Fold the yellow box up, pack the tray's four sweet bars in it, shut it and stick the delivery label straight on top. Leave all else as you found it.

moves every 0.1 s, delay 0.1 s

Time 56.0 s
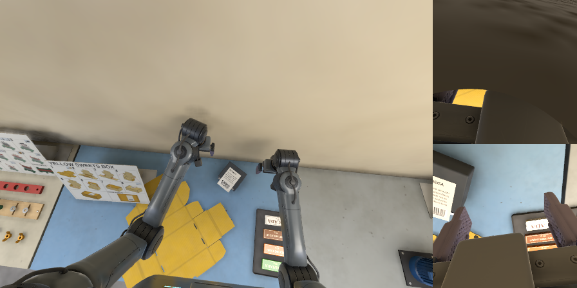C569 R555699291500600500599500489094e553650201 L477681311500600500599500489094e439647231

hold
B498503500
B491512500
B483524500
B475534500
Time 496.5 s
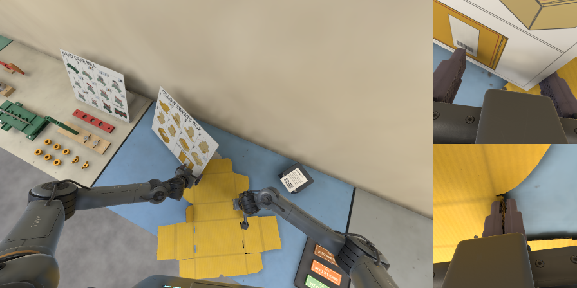C569 R531733257492600502599508510006e600640218 L470728298519584551587509452094e392625254

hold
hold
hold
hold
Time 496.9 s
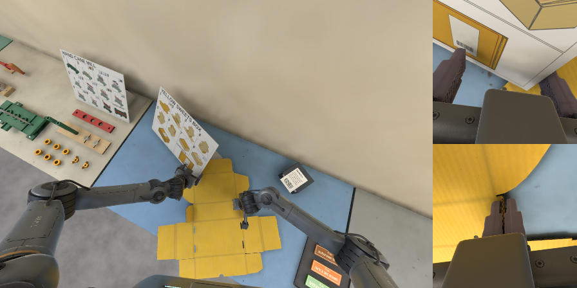C569 R530734257492600502599508510006e600640218 L470728298520584550587508452094e391624254

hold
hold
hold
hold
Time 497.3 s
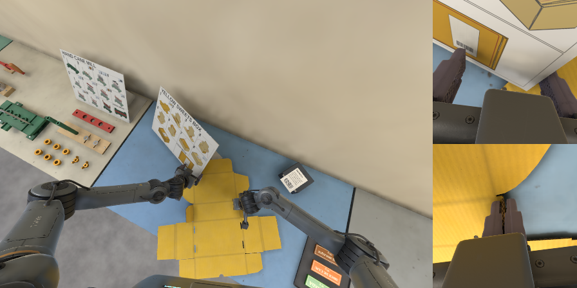C569 R531734257492600501599508510006e600640219 L470728298520584550587508452094e391624254

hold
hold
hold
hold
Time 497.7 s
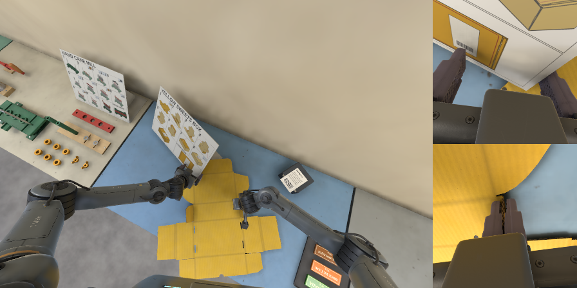C569 R530734258492600502599508510006e600640219 L470728298520584551587508452094e391624254

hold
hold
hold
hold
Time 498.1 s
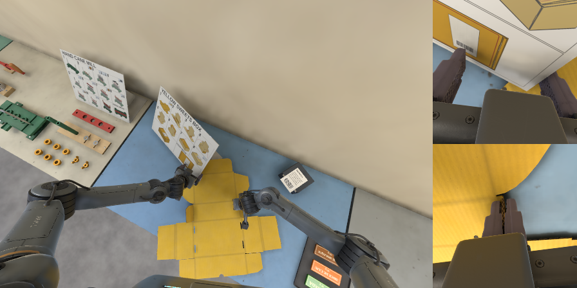C569 R530734257492600502599508510006e600640218 L470728298520584550587508452094e391624254

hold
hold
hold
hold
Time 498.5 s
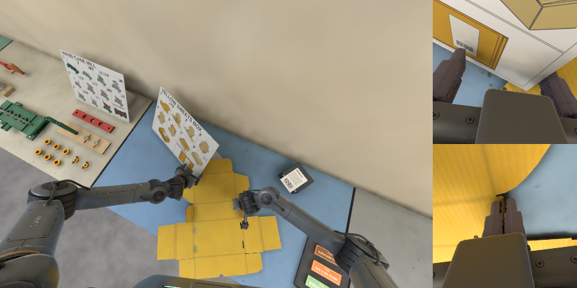C569 R531734257492600502599508510006e600640219 L470728298520584551587508452094e391624254

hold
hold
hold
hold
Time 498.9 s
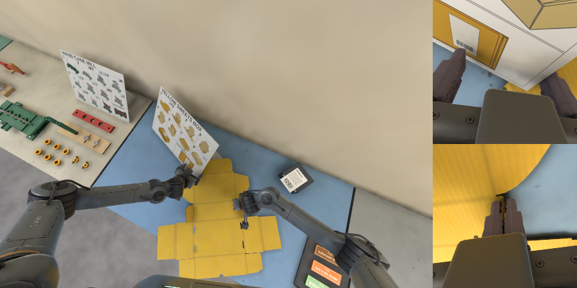C569 R531734257492600502599508510006e600640218 L470728298520584550587508452094e391624254

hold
L495500504
R506503497 L494501504
R507503496 L493500505
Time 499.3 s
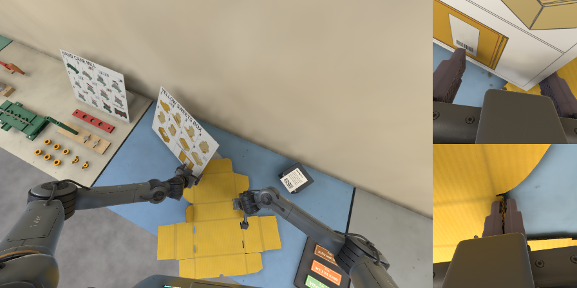C569 R531734257492600502599508510006e600640218 L470728298520584550587508452094e391624254

L492500505
R508503495 L492499506
R509503495
L491500507
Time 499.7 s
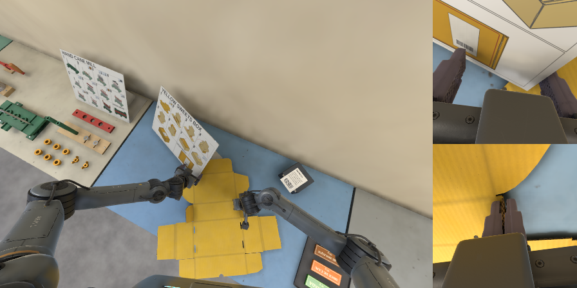C569 R531733257491600502599508510007e601640218 L470728298520584550587508451094e391624254

R509504495
hold
L492499507
hold
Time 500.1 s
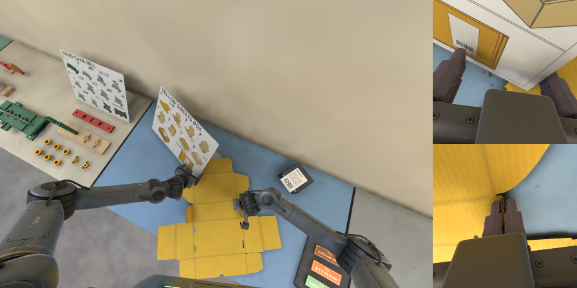C569 R531733257491600502599509510007e601640218 L470728298520584550587508451094e391624254

hold
hold
hold
hold
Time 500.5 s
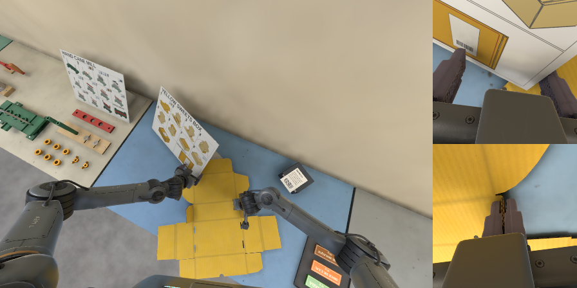C569 R531733257491600502599508510007e601640218 L470728298521584550587508451094e391624253

L491501507
hold
hold
hold
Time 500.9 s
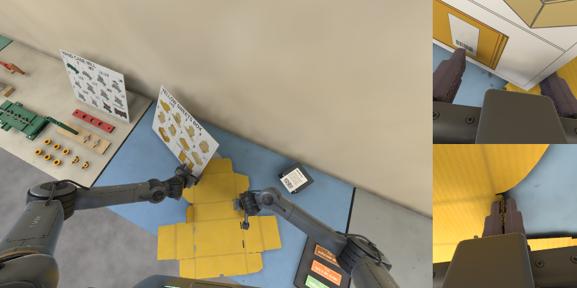C569 R531733257491600502599509510007e601640218 L470728298521584550587508451094e391624254

R509503495 L491499507
R509503495
R510504494
R510504494 L490499508
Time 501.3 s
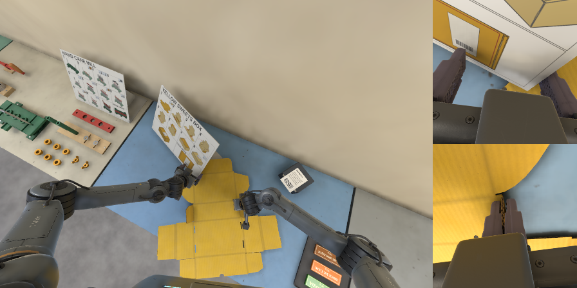C569 R531733257490600502599509510007e601639218 L470728298521584550587508451094e391624254

R510504494
L489499509
R511504494
R511504493 L488500510
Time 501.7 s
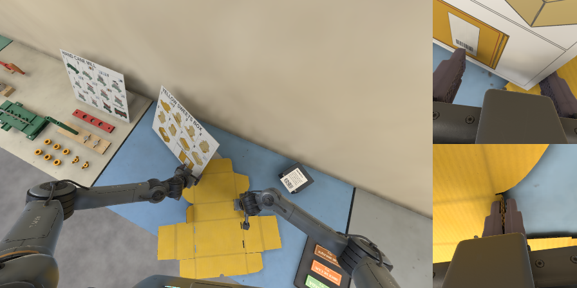C569 R531733257490600502599509510007e601639218 L470728298521584550587508451094e391624254

R512504493499502496500
hold
R512505493 L487499510
L487499511
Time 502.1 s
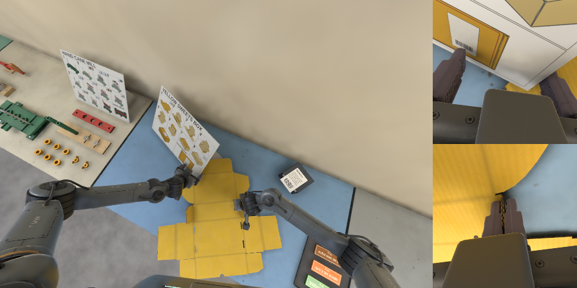C569 R531733257490599503599509510007e602639217 L470728298521584549586507450094e391624254

hold
hold
hold
hold
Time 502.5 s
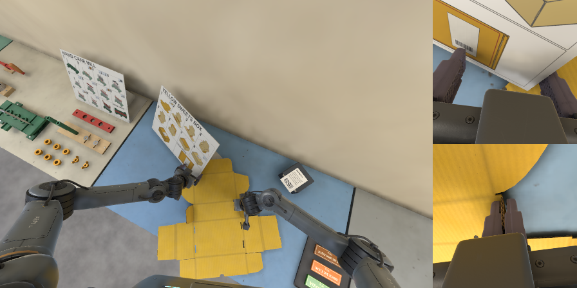C569 R531733257490599503599510510007e602639217 L470728298521584549586507450094e390624254

hold
hold
R513505493
hold
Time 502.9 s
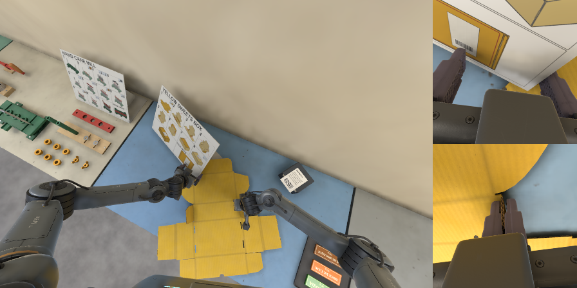C569 R531733257490599503599510510007e602639217 L470728298521584549586508450094e391624254

hold
hold
hold
hold
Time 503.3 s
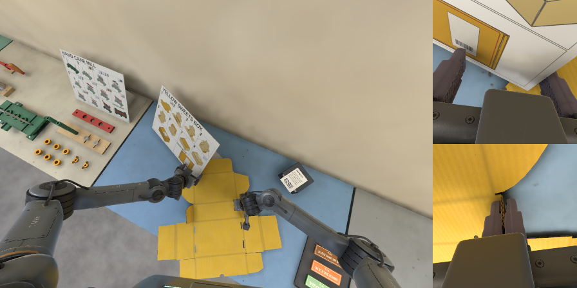C569 R531733257490599503599510510007e602639217 L470728298521584549586508450094e391624254

hold
hold
hold
hold
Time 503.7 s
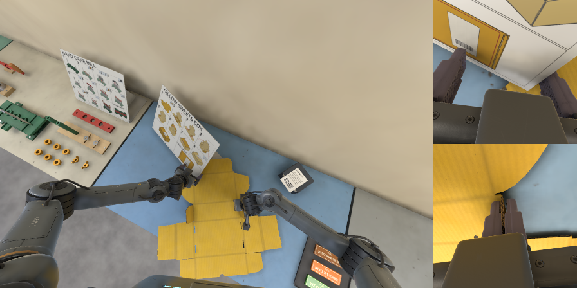C569 R531733257490599503599510510007e602639217 L470728298521584549586508450094e391624254

hold
hold
hold
R512505493
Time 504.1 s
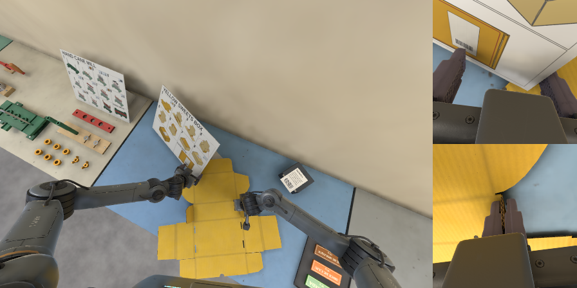C569 R531733257490599503599510510007e602639217 L470728298521584549586508450094e391624254

hold
hold
hold
hold
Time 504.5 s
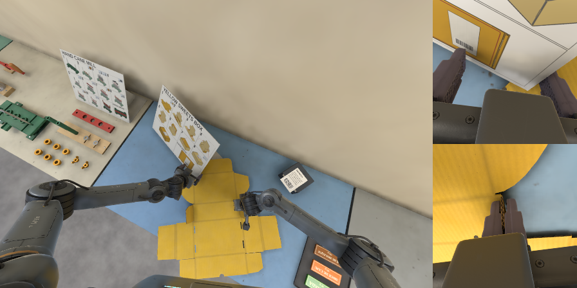C569 R531733257490599503599510510007e602639217 L470728298521584549586508450094e391624254

R513505493
hold
hold
R513505493498501496500
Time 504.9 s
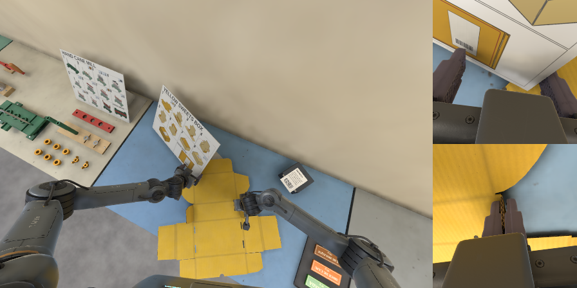C569 R531733257490599503599510510007e602639217 L469728298521584549586508450094e391624254

hold
hold
hold
R512504493
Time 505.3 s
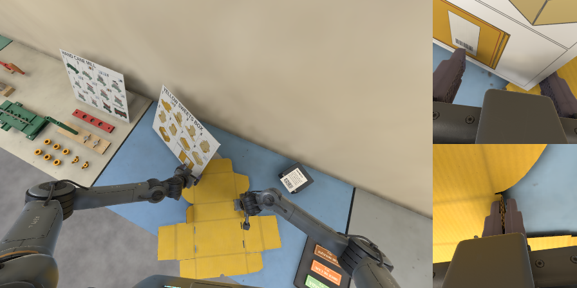C569 R531733257490600502599509510007e601639218 L470728298522584550586507450094e390624253

hold
hold
hold
hold
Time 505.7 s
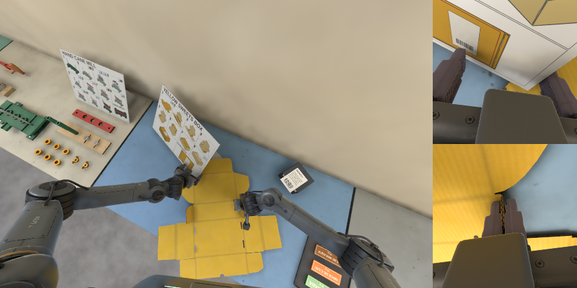C569 R531733257490599503599510510007e602639217 L470728298521584549586507450094e391624254

hold
hold
hold
hold
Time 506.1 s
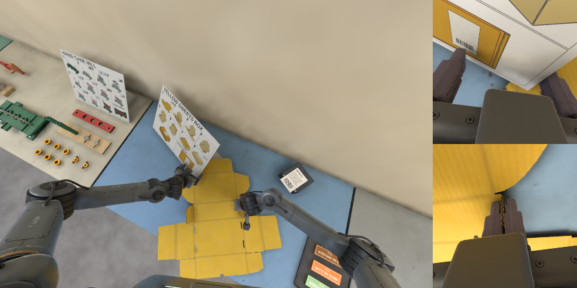C569 R531733257490599503599510510007e602639217 L470728298521584549586508450094e391624254

hold
hold
hold
hold
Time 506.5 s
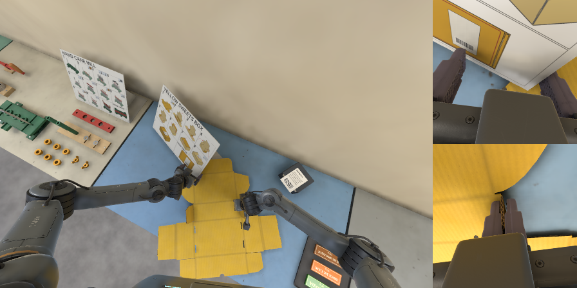C569 R531733257490599503599510510007e602639217 L470728298521584549586508450094e391624254

hold
hold
hold
R513505492
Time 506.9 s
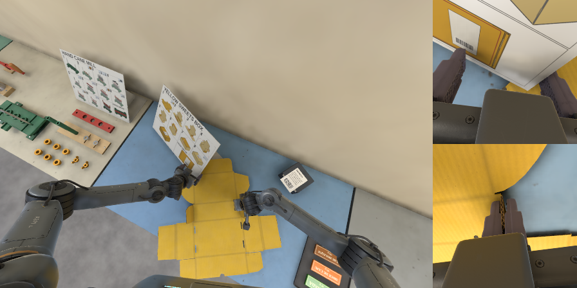C569 R531733257490599503599510510007e602639217 L469728298521584549586508450094e390624254

L487499511
R513504493
hold
hold
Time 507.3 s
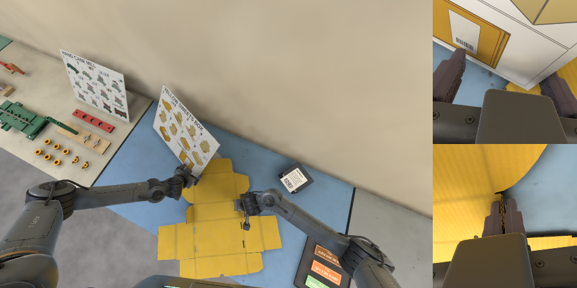C569 R531733257490599503599510510007e602639217 L470728298521584549586507450094e391624254

L486499511
R514506492
R514506492 L486499511
hold
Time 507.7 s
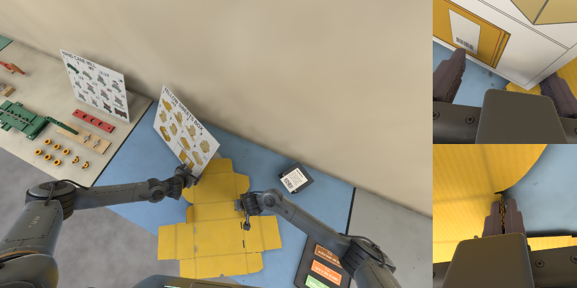C569 R531733257489599503599510510007e602639217 L470728298521584549586508450094e390624254

hold
hold
hold
hold
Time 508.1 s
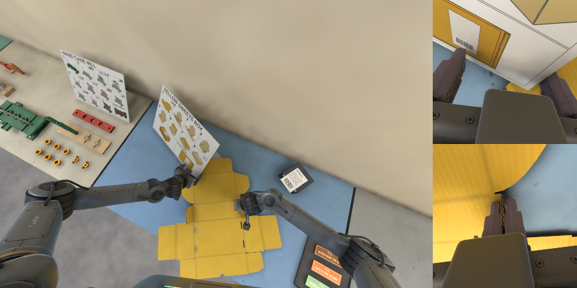C569 R531733257489599503599510510007e602639217 L469728298522584549586507450094e390624253

hold
hold
hold
hold
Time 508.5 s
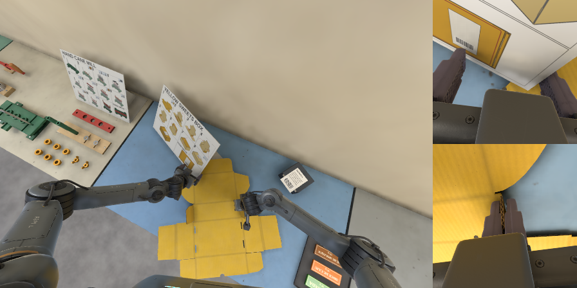C569 R531733257490599502599510510007e602639217 L470728298522584549586507450094e390624253

hold
hold
hold
hold
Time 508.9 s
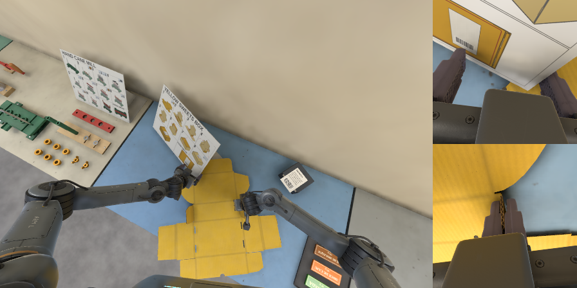C569 R531733257490599502599510510007e602639217 L469728298522584549586507450094e390624253

hold
R514505492
hold
hold
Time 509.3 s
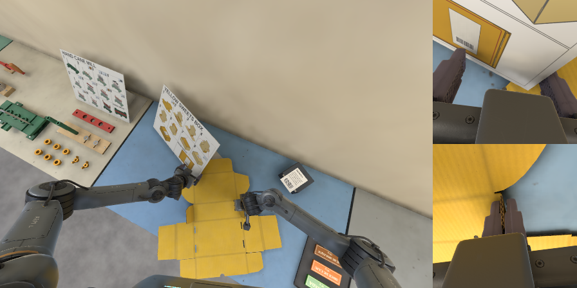C569 R531733257490599502599510510007e602639217 L470728298522584549586507450094e390624253

hold
hold
hold
hold
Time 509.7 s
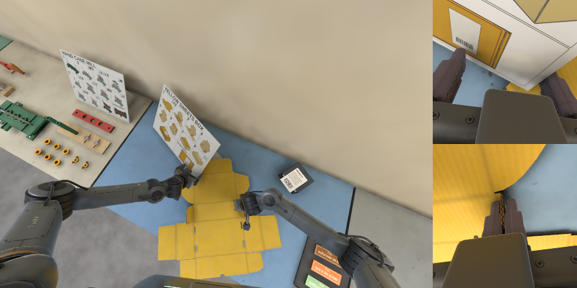C569 R531733257490599502599510510007e602639217 L469728298522584549586507450094e390624253

hold
hold
hold
hold
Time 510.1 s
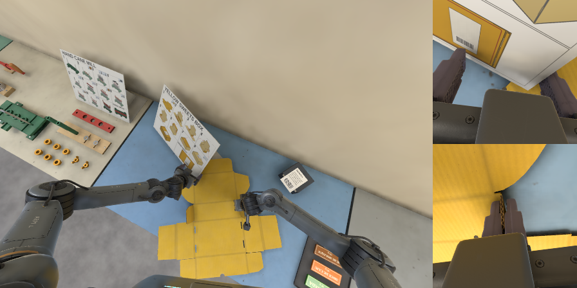C569 R531733257489599503599510510007e603639217 L469728298521584549586507450094e391624254

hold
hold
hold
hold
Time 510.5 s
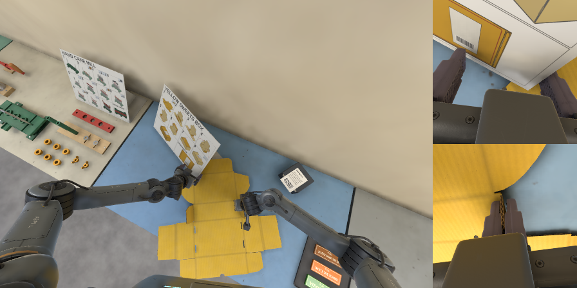C569 R531733257490599503599510510007e602639217 L469728298522584549586507450094e390624253

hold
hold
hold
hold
